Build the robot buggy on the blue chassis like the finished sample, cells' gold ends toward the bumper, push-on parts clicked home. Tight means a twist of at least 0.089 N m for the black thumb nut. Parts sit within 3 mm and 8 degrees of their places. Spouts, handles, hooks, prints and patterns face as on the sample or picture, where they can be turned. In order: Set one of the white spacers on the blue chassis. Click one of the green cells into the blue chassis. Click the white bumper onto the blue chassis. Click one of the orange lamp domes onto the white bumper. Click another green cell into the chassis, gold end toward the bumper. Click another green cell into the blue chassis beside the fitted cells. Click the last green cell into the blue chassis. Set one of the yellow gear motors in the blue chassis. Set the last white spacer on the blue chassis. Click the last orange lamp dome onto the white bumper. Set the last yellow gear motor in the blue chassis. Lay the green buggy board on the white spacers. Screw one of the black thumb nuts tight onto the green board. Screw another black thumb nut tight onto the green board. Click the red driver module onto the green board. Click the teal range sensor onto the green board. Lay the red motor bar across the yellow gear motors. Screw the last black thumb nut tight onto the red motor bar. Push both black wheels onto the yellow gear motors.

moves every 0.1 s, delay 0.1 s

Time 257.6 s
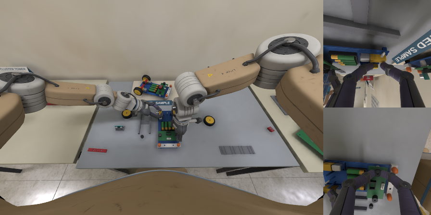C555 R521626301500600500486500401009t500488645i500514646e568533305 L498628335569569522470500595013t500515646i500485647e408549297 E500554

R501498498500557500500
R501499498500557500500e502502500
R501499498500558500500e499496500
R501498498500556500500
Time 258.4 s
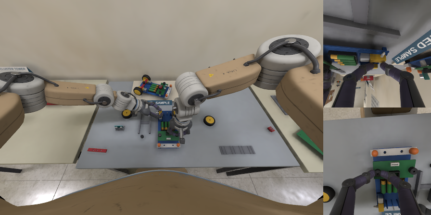C555 R521626300500600500402500519009t500488645i500514646e568532305 L498628335569569522470500595013t500515646i500485647e408549297 E500554

R500498499500553500500t500523488i500465480
R501498499500533500500t500508496i500487495
R501498499500511500500t500499500i500501500
Rt500497500i500503500
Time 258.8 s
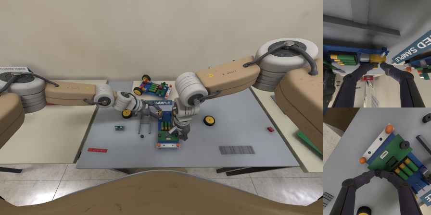C555 R521626300500600500438500578010t500488645i500514646e568534305 L498628335569569522470500595013t500515646i500485647e408549297 E500554

Rt500495500i500504500
Rt500493500i500505500
hold
Rt500497500i500502500
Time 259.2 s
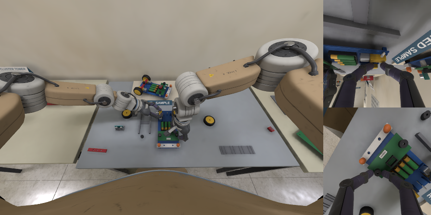C555 R521626300500600500439500580020t500482646i500519646e569534305 L498628335569569522470500595013t500515646i500485647e408549297 E500554

hold
hold
R500498499500499500500
R500495499500494500500
R501492499500485500500
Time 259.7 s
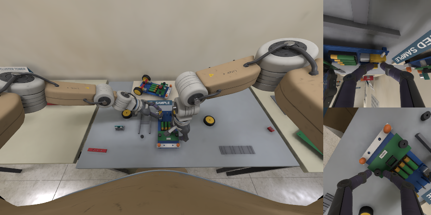C555 R521626300500600500438500578025t500479646i500521647e568533305 L498628335569569522470500595013t500515646i500485647e408549297 E500554

R501492499500468500500e498487501
R501493500500453500500e497484500
R501495500500446500500
R501497500500444501500
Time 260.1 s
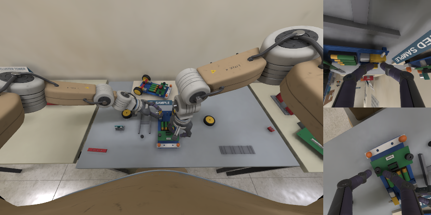C555 R521623301500600500406500535025t500479646i500521647e568528305 L498628335569569522470500595013t500515646i500485647e408549297 E500554

R500499499500445501500
R501499499500444500500e496490499
R500499500500446500500
R500499500500446500500
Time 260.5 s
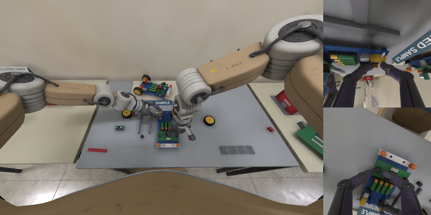C555 R521623301500600499412500453025t500479646i500521647e567524304 L498628335569569522470500595013t500515646i500485647e408549297 E500554

R500499499501445500500e494489498
R500498499501445501500
R500498499500446500500
R500499499500445500500e492490497
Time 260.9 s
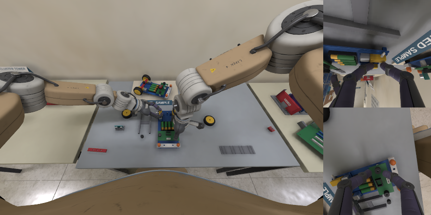C555 R521622301500600500475500403025t500479646i500521647e564519303 L498627335569569522470500595013t500515646i500485647e408549297 E500554

R500499499500445500500
R500499499500445500500
R500499499500445501500
R501499499500449501500e493490496
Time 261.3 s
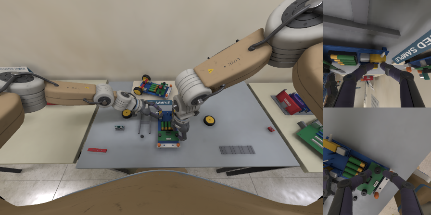C555 R521622301500600500555500416025t500479646i500521647e561515302 L498627335569569522470500595013t500515646i500485647e408549297 E500554

R501499499500468500500
R500498499500489500500
hold
R501499499
